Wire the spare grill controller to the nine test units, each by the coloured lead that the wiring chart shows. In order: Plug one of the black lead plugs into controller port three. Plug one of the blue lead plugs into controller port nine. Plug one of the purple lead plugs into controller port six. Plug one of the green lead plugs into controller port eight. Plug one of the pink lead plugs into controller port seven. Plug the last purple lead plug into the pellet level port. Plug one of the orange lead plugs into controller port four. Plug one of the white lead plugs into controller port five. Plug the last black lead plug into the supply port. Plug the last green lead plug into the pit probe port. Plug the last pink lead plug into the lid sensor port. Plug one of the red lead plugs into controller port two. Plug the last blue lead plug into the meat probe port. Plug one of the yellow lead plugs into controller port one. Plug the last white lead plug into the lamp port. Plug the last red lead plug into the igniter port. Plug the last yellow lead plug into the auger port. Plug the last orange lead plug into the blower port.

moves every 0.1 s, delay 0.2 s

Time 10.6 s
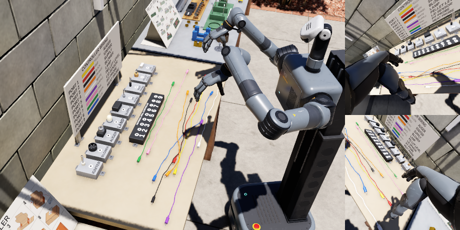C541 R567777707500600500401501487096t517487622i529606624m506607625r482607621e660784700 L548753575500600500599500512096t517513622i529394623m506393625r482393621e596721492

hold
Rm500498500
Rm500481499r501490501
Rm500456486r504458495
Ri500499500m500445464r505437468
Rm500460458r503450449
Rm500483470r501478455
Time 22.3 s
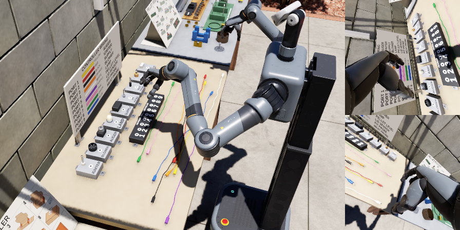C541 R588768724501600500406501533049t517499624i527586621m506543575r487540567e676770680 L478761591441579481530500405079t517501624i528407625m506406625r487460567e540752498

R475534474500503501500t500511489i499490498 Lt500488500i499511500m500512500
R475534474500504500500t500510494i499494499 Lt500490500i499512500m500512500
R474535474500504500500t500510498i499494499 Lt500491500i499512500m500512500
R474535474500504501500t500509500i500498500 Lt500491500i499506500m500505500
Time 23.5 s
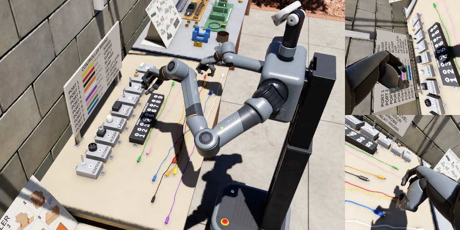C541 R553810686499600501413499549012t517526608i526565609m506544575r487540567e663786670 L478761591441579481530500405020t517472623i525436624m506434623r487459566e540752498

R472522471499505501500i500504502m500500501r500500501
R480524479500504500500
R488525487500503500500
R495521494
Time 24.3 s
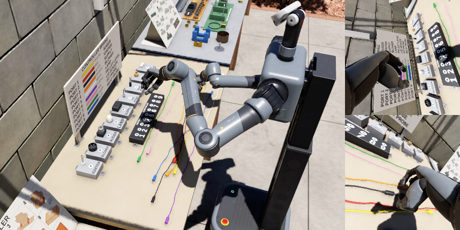C541 R537827668498600501419498558010t517528608i526565609m506544575r487540567e647794662 L478761591441579481530500405025t517474623i525433624m506433624r487460566e540752498

hold
R499504498
R499509495500499499500
R498513492
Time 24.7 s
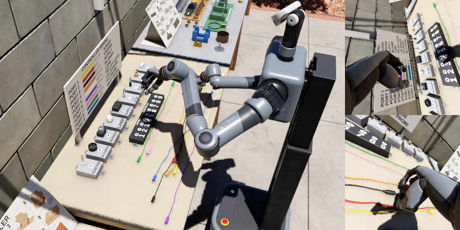C541 R537828668498600501419498558010t517528608i526565609m506544575r487540567e647794661 L478761591441579481530500405025t517474623i525433624m506433624r487460566e540752498

R498515491501499500500
R499515494501499500500
R500512498
R500508499
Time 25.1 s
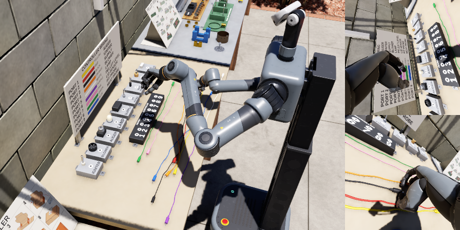C541 R536833665499600502418498557010t517528608i526565609m506544575r487540567e647795660 L478761592441579481530500405025t517474623i525433624m506433624r487460566e540752498

R500506500
hold
hold
hold
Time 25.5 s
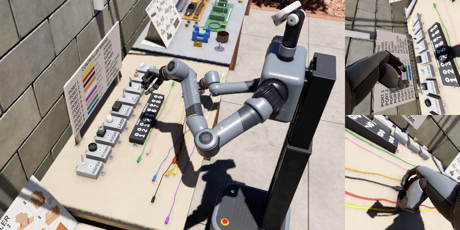C541 R536837665499600502418498557010t517528607i526565609m506544575r487540567e647795659 L478761591441579481530500405025t517474623i525433624m506433624r487460566e540752498

hold
Rt500500501
Rt500503501i500497500
Rt500505501i500495500
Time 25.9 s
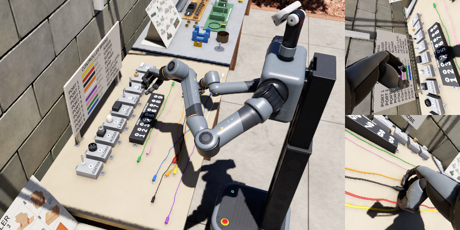C541 R536837665498600502418498557010t517528607i526565609m506544575r487540567e647795659 L478761591441579481530500405025t517474623i525433624m506433624r487460566e540752498

Rt500504500i500495500
R500501500i500495500
Ri500495500
Rt500501500i500495500
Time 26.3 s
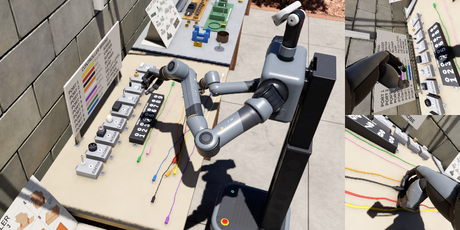C541 R536837665499600502418498557004t518532607i525560609m506544575r487540567e647795659 L478761591441579481530500405025t517474623i525433624m506433624r487460566e540752498

Rt500499500i500498499
Rt500503499i500496498m500500498r500500498
Rt500504498i499495497m500500497r500500497
Rm500500497r500500497
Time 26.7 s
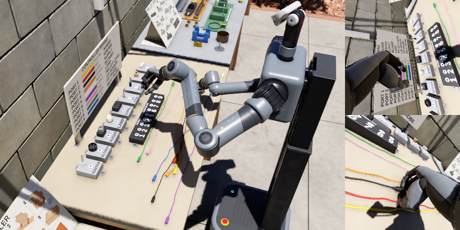C541 R536837665498600502418498557003t517531607i525557609m506544575r487540567e647795659 L478761591441579481530500405025t517474623i525433624m506433624r487460566e540752498

Rm500500497r500500497
Rm500500497r500500497
R500501500m500500497r500500497
Rm500500497r500500497
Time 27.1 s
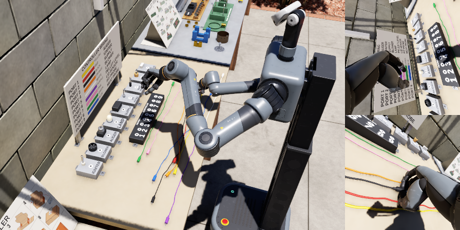C541 R536837665499600502418498557001t517532607i525556609m506544571r487540563e647795659 L478761591441579481530500405025t517474623i525433624m506433624r487460566e540752498

hold
Rm500500497r500501498
hold
Rt501505499i499495498r500501499 L501500501
R501497500t501508497i499492496 L504500503
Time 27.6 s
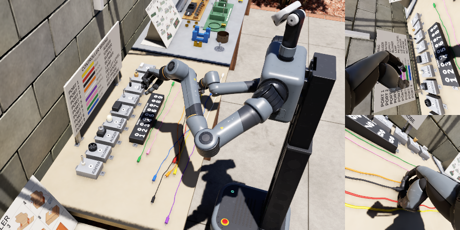C541 R536837665499600502418498557001t517532607i525556608m506544567r487540559e647795659 L478761591441579481530500405025t517474623i525433624m506433624r487460566e540752498

R501492500499499500500t502511496i499490495r500501499 L508499507
R500483501496498501500m500501499 L515498513
R499477501493497502500i499490495r500501499 L521498518
R498473499490494503500m500501499 L524498521500500499500
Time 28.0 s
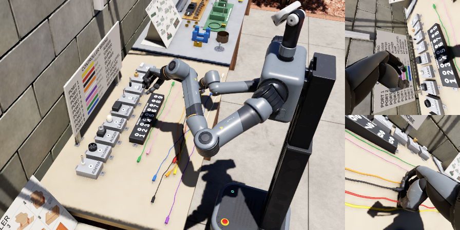C541 R536836664499600502418498557000t516533607i525555608m506544565r487542558e647795659 L479761592442579481530500405025t517474623i525433624m506433624r487460566e539752499

R497472496487492503500i499490494m500500499 L525497523
R494474492485492504500 L526498523
R491477489485492504500 L526498522
R490478487485491504500 L525498522
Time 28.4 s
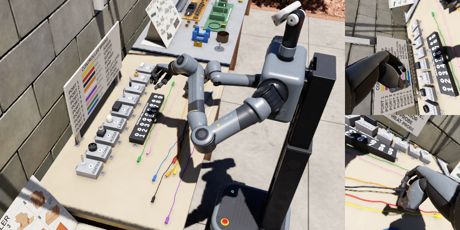C541 R536826664496599489414502551000t516533607i525555609m506545564r486543557e648794662 L488760600442579481530500405025t517474623i525433624m506433624r487460566e537754505

R490478486484491505500 L525498522
R490478487484491505500 L525498521
R490478487484491504500 L523498519
R489479486484491504500 L517498515
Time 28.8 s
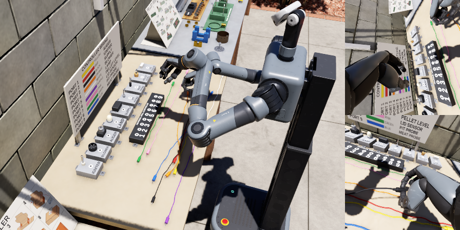C541 R531815657494593463407508537000t516533607i525555609m506545564r486543557e645794664 L500759611442579481530500405025t517474623i525433624m506433624r487460566e534755515

R489480486484492505500 L511500510
R489479486484492505500 L505499504
R489480485484491504500
R489483484484491504500
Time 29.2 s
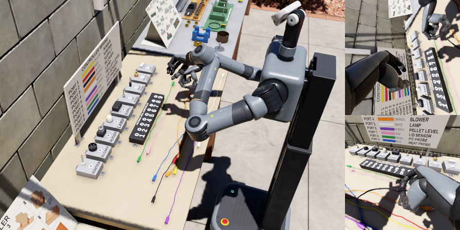C541 R527805650495581441403510522000t516533607i525555609m506545564r486543557e639793666 L508758618442579481530500405025t517474623i525433624m506432624r487460566e532755522

R488485484484491504500
R487487483484491505500
R486489482484492505500
R486490480484492504500
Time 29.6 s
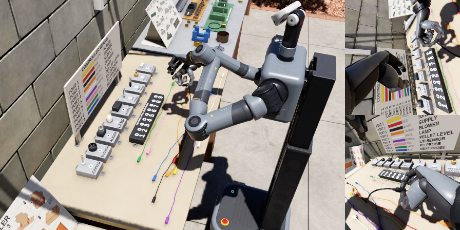C541 R523798644499566425401508509000t516533607i525555609m506545564r486543557e632794665 L508758618442579481530500405025t517474623i525433624m506432624r487460566e532755523

R486490480485491504500
R486491481485491505500
R486491481484492505500
R486490480484492504500
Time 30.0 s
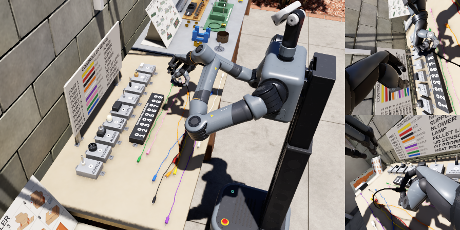C541 R516792634508544411400502492000t516533607i525555609m506545564r486543557e623794662 L508758618442579481530500405025t517474623i525433624m506432624r487460566e532755523

R485490479485491504500e477495495
R485490479485491504500e477493501
R486490479484492504500e477491501
R486491480485492504500e477490500
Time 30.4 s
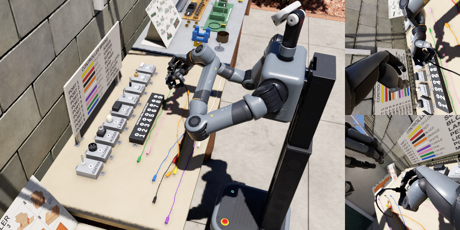C541 R511787625518523404402493480000t516533607i525555609m506545564r486543557e613793658 L508758618442579481530500405025t517474623i525433624m506432624r487460566e532755523

R487491482486493504500e476490499
R491493486489494503500e482492499
R495496491493496502500e488494499 L500500500
R498498495e495497500
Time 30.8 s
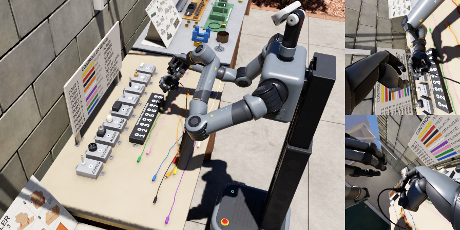C541 R505782616529502404406482471000t516533607i525555609m506545564r486543557e603788658 L508758618442579481530500405025t517474623i525433624m506432624r487460566e532755523

hold
hold
hold
hold
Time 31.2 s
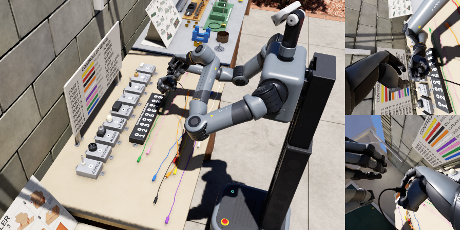C541 R504781613533497406408478469000t516533607i525555609m506545564r486543557e599787658 L508758618442579481530500405025t517474623i525433624m506432624r487460566e532755523

hold
L500506500
L500512499499500501500
L499520499
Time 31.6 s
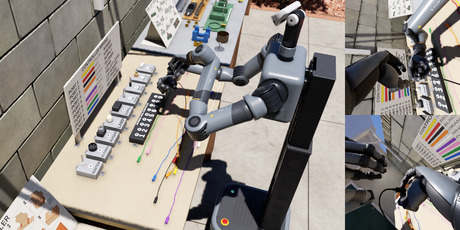C541 R504781613533497406407478469000t516533607i525555609m506545564r486543557e600787658 L508758618442579481530500405025t517474623i525433624m506432624r487460566e532755523

L499524499499499502500
L499525499498499502500
L500521500
L502517500
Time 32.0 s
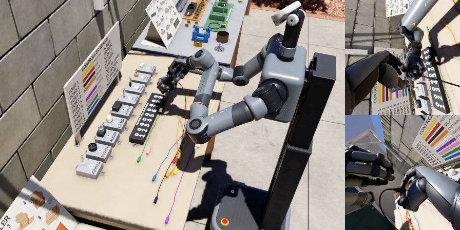C541 R504781613533497406407478469000t516533607i525555609m506545564r486543557e600787658 L508765618441578480530499405025t517474623i525433624m506432624r487460566e534758521

L502512500500500501500
L501508500
L501506500
L501503501
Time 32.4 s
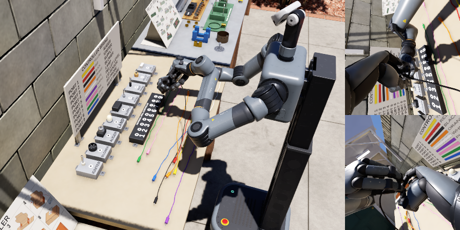C541 R504781613533497406407478469000t516533607i525555609m506545564r486543557e600787658 L508774618439577479531498405025t517474623i525433624m506432624r487460566e536761520

hold
hold
hold
Lt500495500i500504500m500505500
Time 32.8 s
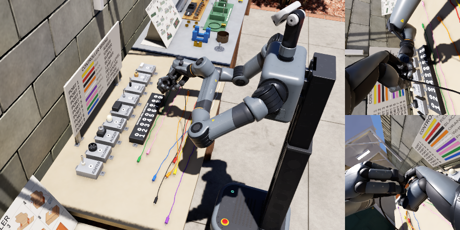C541 R504781613533497406407478469000t516533607i525555609m506545564r486543557e600787658 L508775618439577479531498405025t517474623i525433624m506432624r487460566e536761520

hold
Lt500495500i500504500m500505500
Lt500496500i500504500m500505500
Lt500496500i500504500m500505500
Lt500496500i500505500m500505500
